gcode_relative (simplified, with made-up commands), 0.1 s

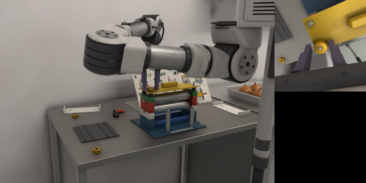R 511 -139 173, -1 0 -100, -80 -59 1, 37. Base. Camera 266 776 400, 30 -92 -25, -95 -31 0

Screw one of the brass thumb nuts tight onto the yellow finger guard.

G91 G1 X0.0 Y0.0 Z0.0 A0.0 B0.0 C12.3 S37.0
